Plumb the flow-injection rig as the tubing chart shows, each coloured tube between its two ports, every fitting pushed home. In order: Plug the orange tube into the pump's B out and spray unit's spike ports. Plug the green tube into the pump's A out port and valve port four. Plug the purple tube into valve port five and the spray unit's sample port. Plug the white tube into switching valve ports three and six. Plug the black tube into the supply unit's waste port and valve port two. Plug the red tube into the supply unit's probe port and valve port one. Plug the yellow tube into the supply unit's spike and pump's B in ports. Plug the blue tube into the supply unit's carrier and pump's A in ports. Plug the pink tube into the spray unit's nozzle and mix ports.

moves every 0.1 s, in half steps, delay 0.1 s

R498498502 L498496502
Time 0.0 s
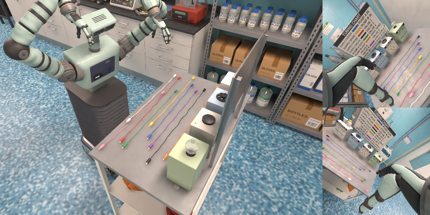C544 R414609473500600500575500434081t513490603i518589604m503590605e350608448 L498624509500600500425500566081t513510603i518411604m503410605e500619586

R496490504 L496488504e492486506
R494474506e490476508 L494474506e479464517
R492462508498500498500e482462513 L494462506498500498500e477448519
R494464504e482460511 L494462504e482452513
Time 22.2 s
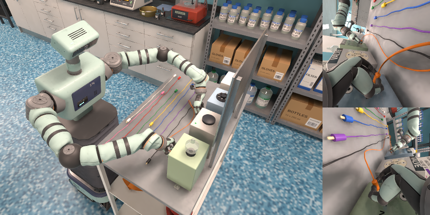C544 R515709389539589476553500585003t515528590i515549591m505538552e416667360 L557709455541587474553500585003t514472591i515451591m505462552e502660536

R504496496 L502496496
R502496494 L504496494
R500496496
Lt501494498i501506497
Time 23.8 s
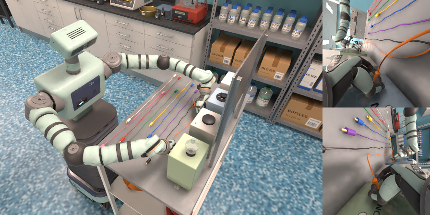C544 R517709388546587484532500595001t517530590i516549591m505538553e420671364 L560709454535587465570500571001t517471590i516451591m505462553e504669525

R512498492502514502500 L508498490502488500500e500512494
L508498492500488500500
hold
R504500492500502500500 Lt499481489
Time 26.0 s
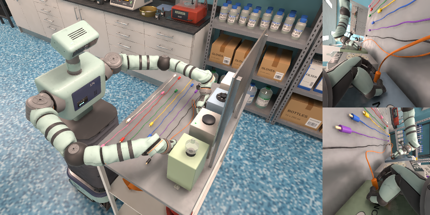C544 R518707388544588482539500592012t516523590i515557591m505537558e419669363 L560708453537587468566500576011t516478590i515444592m505464558e504669528

R461454519500514498500 L467454525500488500500
R455450523500522500500 L463450533500480500500
R447448526502530502500 L459448539500472500500
R443448526502534500500 L455448543500468500500
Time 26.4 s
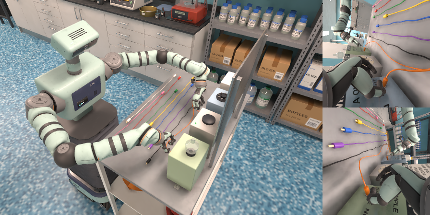C544 R509697392542587475551500586012t515522590i515557591m505536562e411658355 L553697460542587474555499583012t514478590i515443592m505463562e499661545

R443454526500534500500 L454452547500466500500
R443470522500534502500 L458468549500466502500
R443486518500536502500 L464484549500466502500
R446502514500536502500 L470500551500466500500
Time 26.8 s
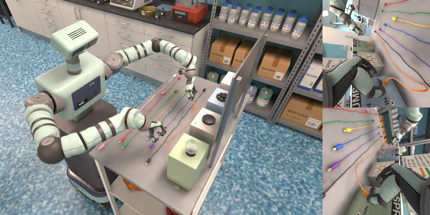C544 R498689397536587466569500572012t515522590i515557591m505536562e406649353 L545689470547587484535499594012t514478590i515443592m505463562e492653556

R450512512502536502500 L474510551500466500500
R450514512502538502500 L474514551500466500500
R450516512500538500500e508480510 L474514551500464500500
R450514512500536500500 L474514549500464500500
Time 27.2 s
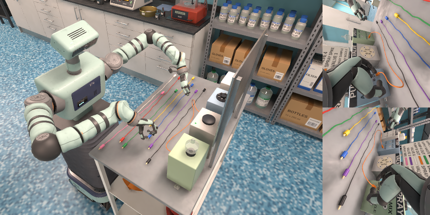C544 R486691399524587458587500550012t515522590i515557591m505536562e404644353 L539691482550587497508499600012t514478590i515443592m505463562e481645566

R450514512500536502500 L474512549500466500500
R452514510500536502500 L476512549500466500500
R452514512500536502500 L476514549500464500500
R450516512500536502500 L476514549500464500500
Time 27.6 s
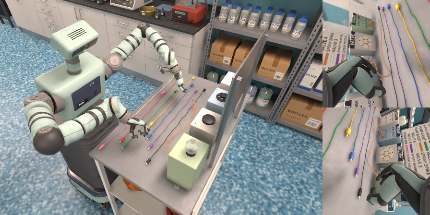C544 R475695402512587452597500524012t515522590i515557591m505536562e407640356 L534695493549586510481499598012t514478590i515443592m505463562e471637571

R450516512500536502500 L476514551500464500500
R450514510498538502500 L476514551500464500500e474486509
R450514510498538500500 L476514551500466500500e476490509
R452516510500538500500 L476514549500464500500
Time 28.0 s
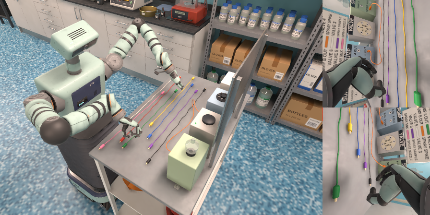C544 R464699404499587451600500497012t515522590i515557591m505536562e412634363 L529699505545586523455500589012t514478590i515443592m505463562e464632574

R456520511500536502500 L481518545502464500500
R464524505500536502500 L487524538502464500500
R474528501500538502500 L493528530500464500500
R484530497500536502500 L499528518500468500500
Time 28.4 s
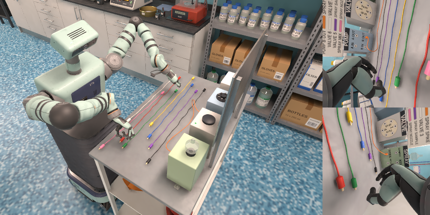C544 R455704406485587452595499469012t515522590i515557591m505536562e418627372 L525704516537586534432500574012t514478590i515443592m505463562e461630575

R492530496500530502500 L502528510502472500500
R494522496500522500500 L502520506502478498500
R496514496500514500500 L500512504500486498500
R496506498500506500500
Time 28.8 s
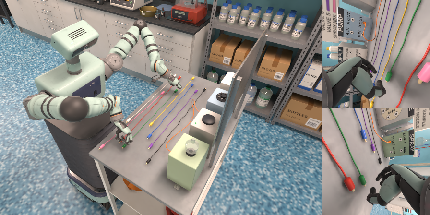C544 R452711405474586457586500448012t515522590i515557591m505536562e423627380 L526710519529586542418500557012t514478590i515443592m505463562e467635573

R496498500 L496498500500498500500
hold
hold
R498510498 L500504500i500501500
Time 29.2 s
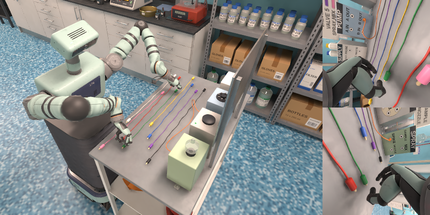C544 R452712405473586458584500446012t515522590i515557591m505536562e424627380 L526711520528586542416500555012t514478590i515443592m505463562e468636573

R498522498500502500500t500501500i500499500 L500510498t500499500
R498526498e514530498 L498516498500498500500
R498526500 L498518500
R500520502 L498516500500498500500
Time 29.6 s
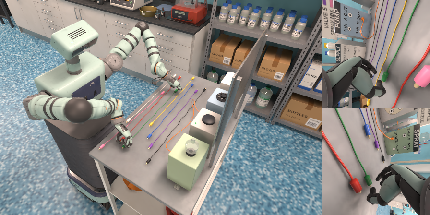C544 R452716405472586458584500445012t515522590i515557591m505536562e426631380 L526714519528586543416500554012t514478590i515444592m505463562e470637573

R500512506 L496514500
R502504508 L496512500
R506500510 L498510500
R506502510 L498510500
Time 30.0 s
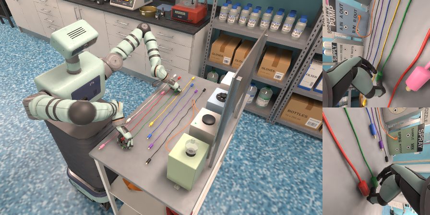C544 R453719406472586458584500445011t515523590i515557591m505536562e428634382 L526718519527586543416500554011t514478590i515444592m505463562e472639572

R502504508 L498508498
R498504504
L498502500i500499500
Rt501499501 L498502500
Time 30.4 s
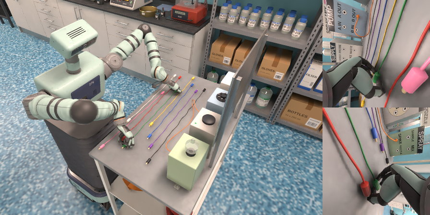C544 R454720408473586458584500445011t514523590i514557591m505536562e429635384 L526720519527586543416500553011t514477590i514444591m505463562e473640572

Li500499501
Rt501501501i500498501 Lt501498501i500502501
Rt501504501i501496501 Lt501496501i500504501
hold
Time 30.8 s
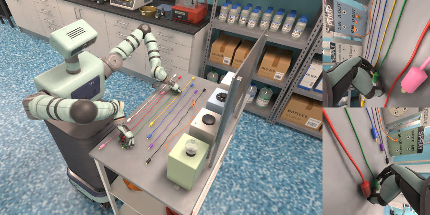C544 R454720408473587458584500445011t514523590i514557591m505536562e429635383 L526720519527586543416500554011t514477590i514444591m505463562e473641572

Ri501495500 Lt501496500i501505500
Rt501502500i500495500 Li501505500
hold
Rt501496500i500496501 Lt500500501i500502501
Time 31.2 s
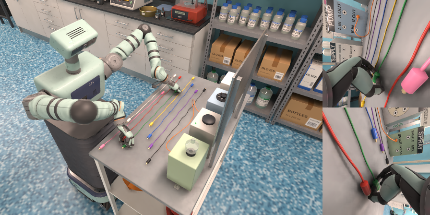C544 R454720408473587458584500445005t514527590i515553591m505536562e429635384 L526720519527586543416500554005t514473590i515448591m505463562e473641572

Rt501499500i500499500 Lt501499499i500502499
Rt502504498i501495498m500500498 Lt501495497i501506497m500500498
Rt502510496i502491496m500500497 Lt502491495i502509495m500500497
Rt502510496i502491496
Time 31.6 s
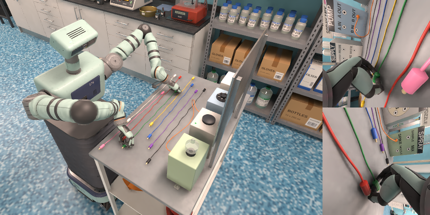C544 R454720408473587458584500445004t514527589i515550590m505536561e429635383 L526720519527586543416500554003t514472589i515450590m505463561e473641572

Rt502510497i502491497m500500497 Lt502491497i502509497m500500497
Rm500500497 Lt501491497
Ri501491497 Li501509497m500500497
Rt501510496m500500497 Lt501491496i501510496
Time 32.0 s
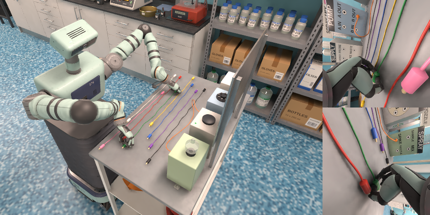C544 R454720408473587458584499445002t515528590i517549590m505536558e429635383 L526720519527586543416500554002t515471589i517450590m505463558e473640572

hold
Lt501490496m500500498
Rt502510495i501490495m500500498
hold
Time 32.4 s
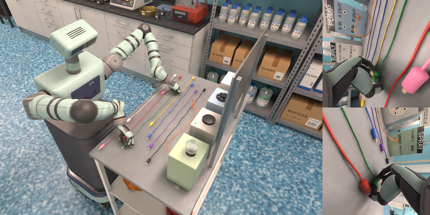C544 R454720408473587458584499445002t514529590i516549590m505536555e429635384 L526720519527586542415501553002t514471589i517451590m505463555e473640572

Lm500499498
Rm500501499
R498498500 L496498498
R500484502 L494484496
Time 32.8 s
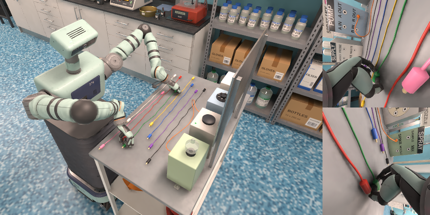C544 R454720408473587458584500445002t514529589i516549590m505537554e429635384 L526720519527586542415501553002t514471589i517451590m505463553e473640572

R504466506500498500500 L492466490
R508448510500496500500t501507497i501492497m500501499 L491448482500504500500t502493497i499508496
R516442509500492500500t500504499i500496499e484476491 L491442472500510500500t502497499i498504498
R526450503500482500500t500503499 L497448462500518500500
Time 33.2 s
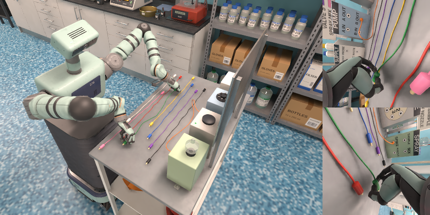C544 R456713409473586458585500447002t515529590i516549591m505538553e427630384 L526714517528586542416500555002t514471590i517451591m505462553e471638572

R534458497502474500500t500505498i501495498 L504456450500526500500
R540462495502470500500 L508460442500532502500
R540464495500468500500 L508462442500534502500
R540462495500466498500t500507497i501494497 L506462442500534500500t501495497
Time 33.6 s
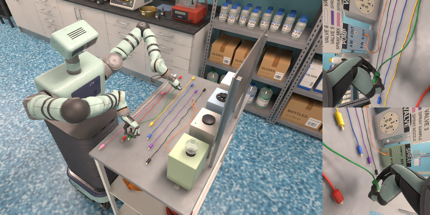C544 R465703409482587454594501466003t515528590i515549591m505538552e422630376 L527703505535587536430499572003t515473590i515451591m505462553e472638571

R540462493502466498500t501508496i502492496 L506462442500534500500t501495498
R540462493502466498500t501509495i502491495 L508460442498534500500
R540462493500466500500t501510495 L508460440498534502500t500495498
R540464493500466500500i501490494 L506462442500534502500t500493497i501505498
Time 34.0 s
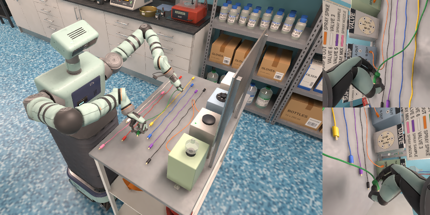C544 R475694408495587451600501491003t515528590i517549591m505538552e418634368 L529694491543587525451499587003t516473590i515451591m505462553e477641569

R538466493502468498500t501511494i501489494 L506464446500532500500t500492496i501506497
R534468493502472498500 L506468452498528500500t500491496i501508496
R526472497500478498500 L505472462498522500500t501490496i502509496
R518480497500484498500 L503480474500516500500t501489495i502510495
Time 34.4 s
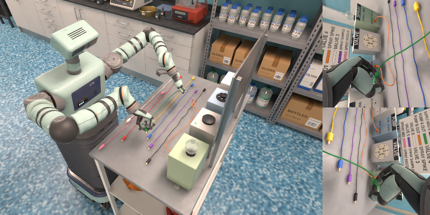C544 R484688407505588452599501512003t514528590i516549591m505538552e416638364 L531688480546587515471499596003t515472590i515451591m505462553e481643566

R510486498500490500500t501510496i501490495 L499488484500510500500t501491496i502509496
Rt501507498i501493497 L498492492t501494497i501506497
R498496500500498498500t501505499i501495498 Lt500497498i500504498
hold
